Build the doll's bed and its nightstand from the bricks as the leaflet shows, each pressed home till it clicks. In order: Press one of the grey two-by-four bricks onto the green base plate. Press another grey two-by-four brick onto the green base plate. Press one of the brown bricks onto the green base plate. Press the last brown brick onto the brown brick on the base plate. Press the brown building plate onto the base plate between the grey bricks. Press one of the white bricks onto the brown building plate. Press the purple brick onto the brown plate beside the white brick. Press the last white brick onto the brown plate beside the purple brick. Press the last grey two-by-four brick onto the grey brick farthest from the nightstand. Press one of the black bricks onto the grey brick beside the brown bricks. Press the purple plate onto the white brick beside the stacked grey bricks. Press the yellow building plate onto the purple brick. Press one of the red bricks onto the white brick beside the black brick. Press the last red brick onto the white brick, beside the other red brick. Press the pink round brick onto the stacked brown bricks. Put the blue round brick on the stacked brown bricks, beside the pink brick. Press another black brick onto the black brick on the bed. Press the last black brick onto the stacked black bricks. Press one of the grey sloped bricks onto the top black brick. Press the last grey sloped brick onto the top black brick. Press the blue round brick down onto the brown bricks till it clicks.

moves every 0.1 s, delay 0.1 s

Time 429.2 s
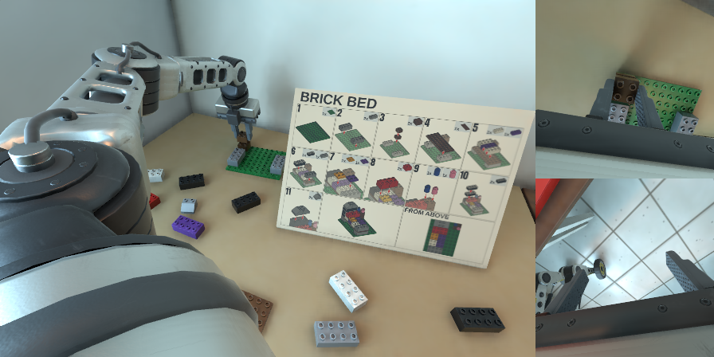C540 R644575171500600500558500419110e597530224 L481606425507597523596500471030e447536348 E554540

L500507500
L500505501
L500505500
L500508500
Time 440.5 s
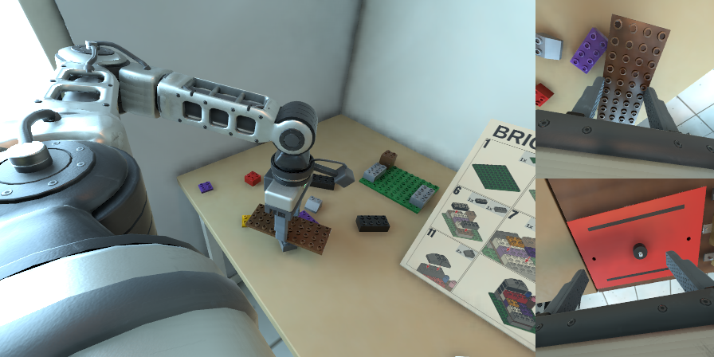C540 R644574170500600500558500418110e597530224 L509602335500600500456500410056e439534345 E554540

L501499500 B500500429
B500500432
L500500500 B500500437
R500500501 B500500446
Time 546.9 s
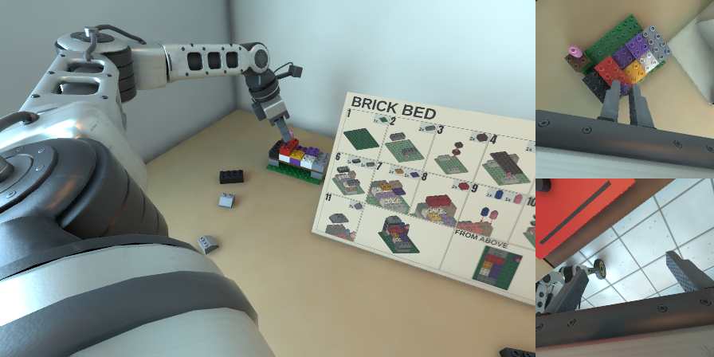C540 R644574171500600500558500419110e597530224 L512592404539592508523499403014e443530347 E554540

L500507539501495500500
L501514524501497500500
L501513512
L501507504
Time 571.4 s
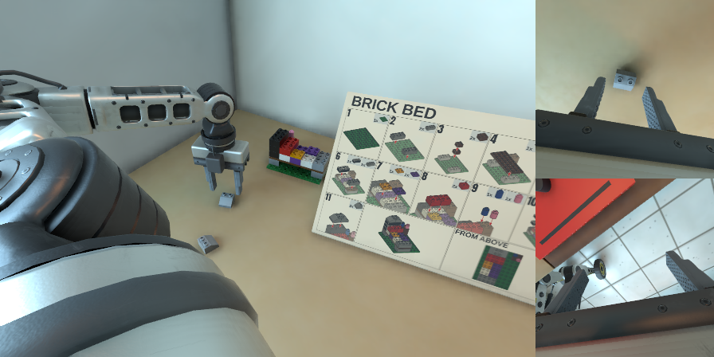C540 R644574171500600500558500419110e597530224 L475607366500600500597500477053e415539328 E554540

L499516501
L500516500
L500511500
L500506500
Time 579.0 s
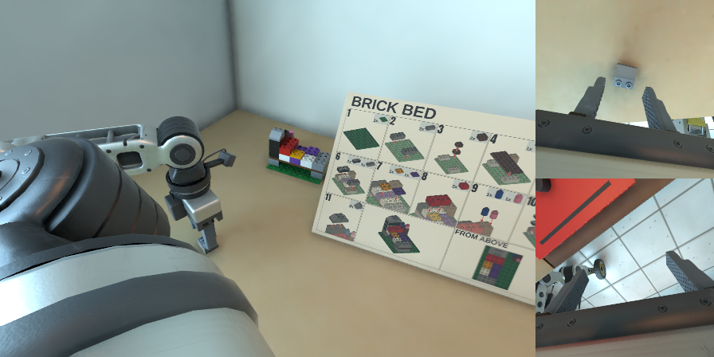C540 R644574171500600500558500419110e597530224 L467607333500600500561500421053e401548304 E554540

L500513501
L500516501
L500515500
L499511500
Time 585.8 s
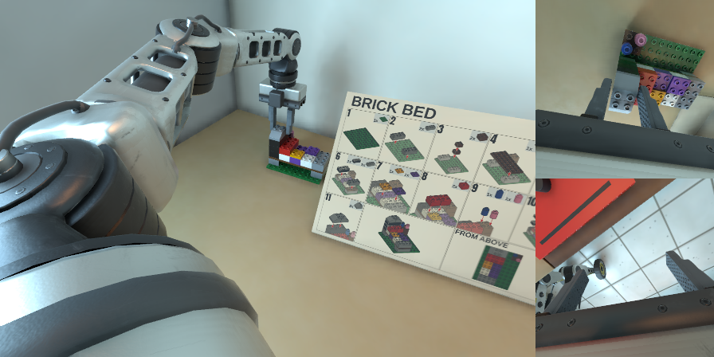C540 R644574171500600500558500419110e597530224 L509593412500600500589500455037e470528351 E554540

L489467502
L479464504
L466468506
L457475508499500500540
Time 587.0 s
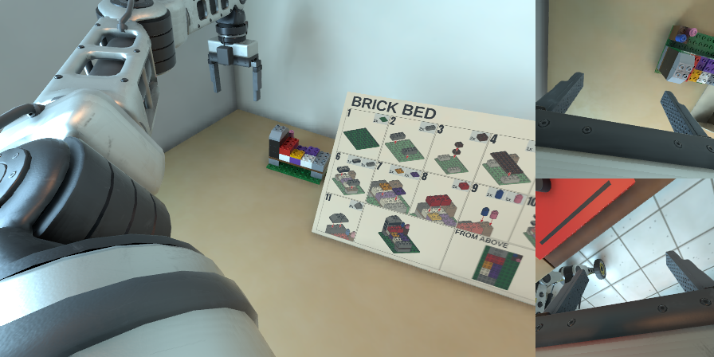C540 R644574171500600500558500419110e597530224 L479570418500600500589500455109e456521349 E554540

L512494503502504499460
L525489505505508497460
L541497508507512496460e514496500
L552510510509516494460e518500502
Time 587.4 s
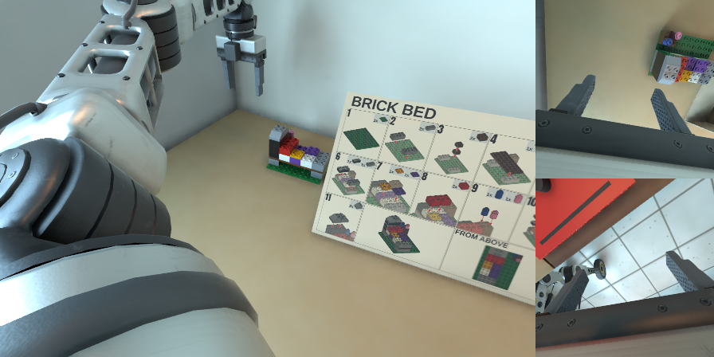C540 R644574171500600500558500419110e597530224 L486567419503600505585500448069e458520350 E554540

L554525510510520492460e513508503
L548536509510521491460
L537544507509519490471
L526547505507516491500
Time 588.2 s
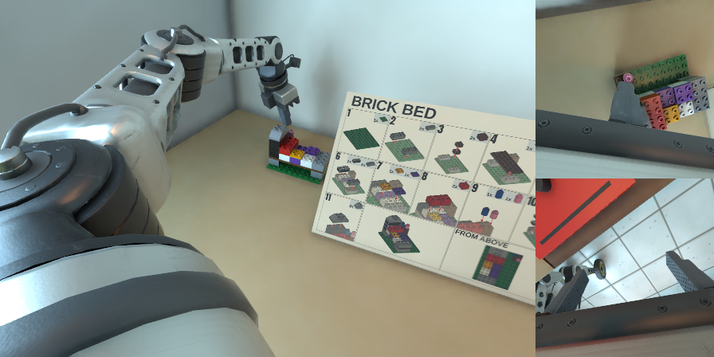C540 R644574171500600500558500419110e597530224 L514595424528594518554500416000e464531351 E554540

hold
hold
L499503500
L499507500
L500507500
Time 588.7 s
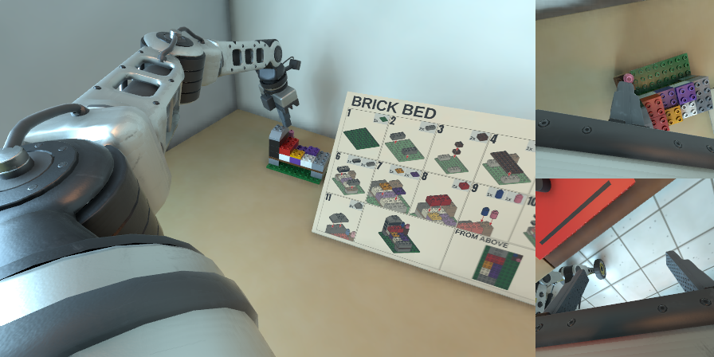C540 R644574171500600500558500419110e597530224 L514596424528594519554500416000e464532351 E554540

L501506500
L501505500500500499500
L500505500
L500506500
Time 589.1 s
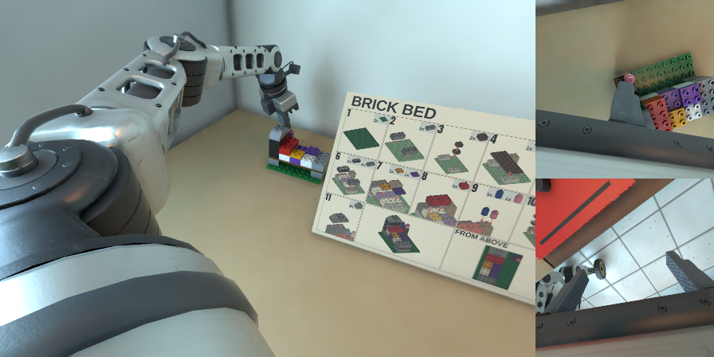C540 R644574171500600500558500419110e597530224 L514599424529594519554500416000e464534351 E554540

L500507501
hold
hold
L500502500
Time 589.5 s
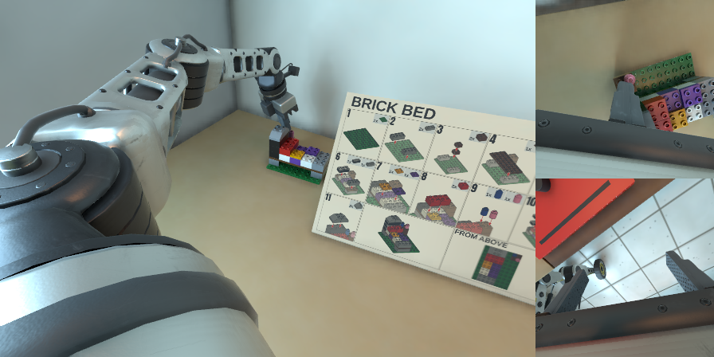C540 R644574171500600500558500419110e597530225 L514599424530594519554500416000e465534352 E554540

L500497500
L500491500
L500487499
L499492500
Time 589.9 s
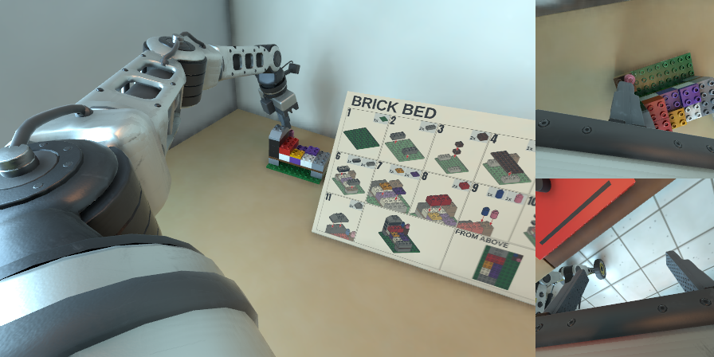C540 R644574171500600500558500419110e597530224 L514597424529594518554500416000e464533351 E554540

hold
L500500500
hold
Re499500500 L500498500e501495500
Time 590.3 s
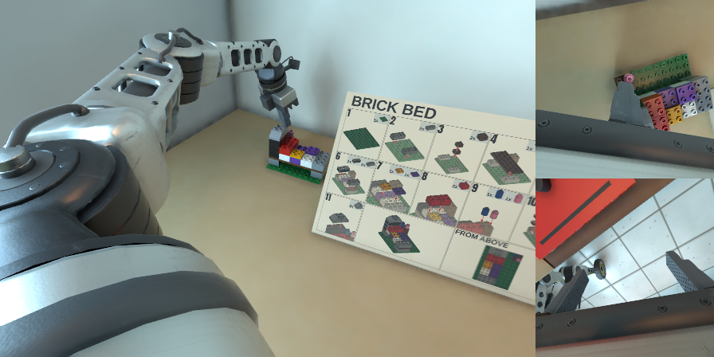C540 R644574171500600500558500419110e597530224 L514595424529594518554500416000e464532351 E554540

L500488500
L499474500
L492463499
L483458497
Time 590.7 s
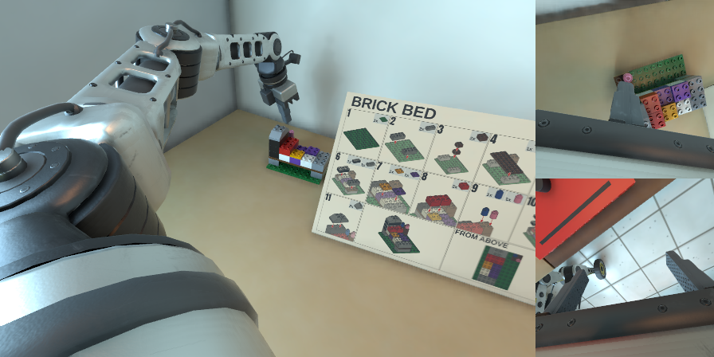C540 R644574171500600500558500419110e597530224 L513588424529594519554500416000e461528351 E554540

L469463495
L457472493500500500540
L453481493499500500540
L456487493499500500540
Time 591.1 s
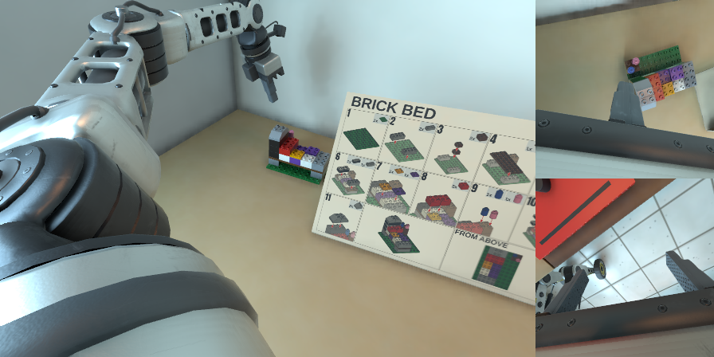C540 R644574171500600500558500419110e597530224 L501574422529594519554500416006e450525349 E554540

L465492495500500500540
L475495496500500500540
L487498498500500501534
hold
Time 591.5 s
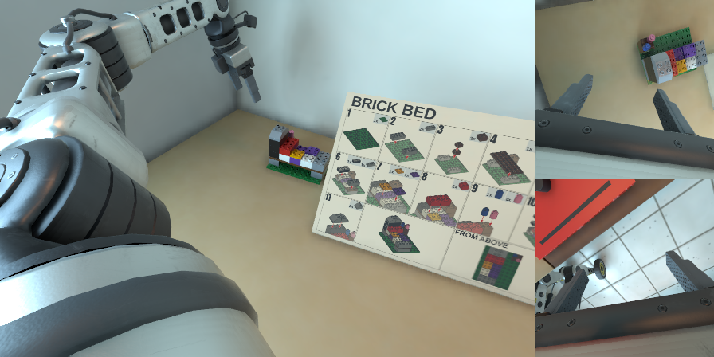C540 R644574171500600500558500419110e597530224 L485570420529594519554500416086e438527345 E554540

hold
hold
hold
hold
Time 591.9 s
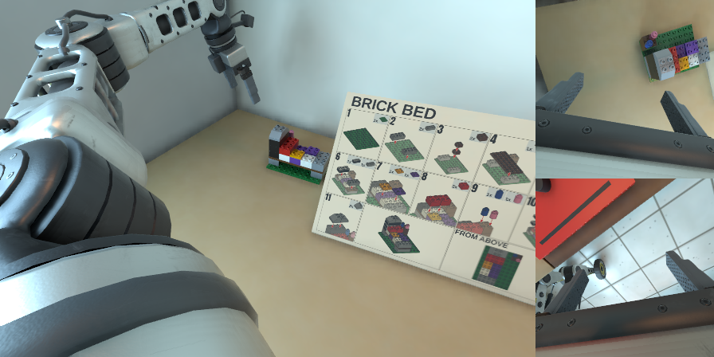C540 R644574171500600500558500419110e597530224 L484570419529594519554500416110e438528345 E554540

hold
hold
hold
hold
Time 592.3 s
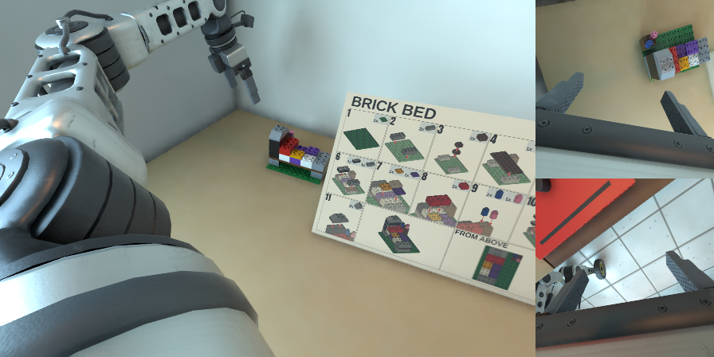C540 R644574171500600500558500419110e597530224 L484570419529594519554500416110e438528345 E554540

hold
hold
hold
hold
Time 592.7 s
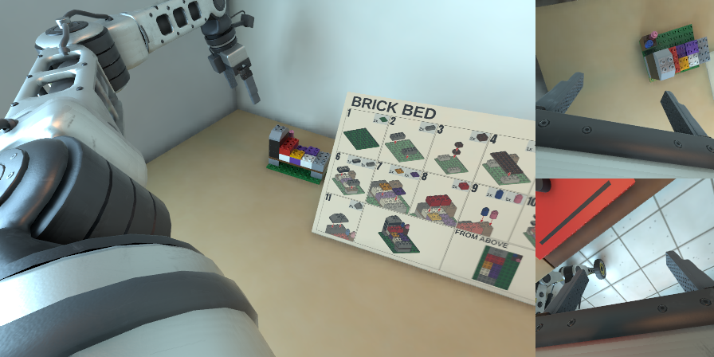C540 R644574171500600500558500419110e597530224 L484570419529594519554500416110e438528345 E554540

done
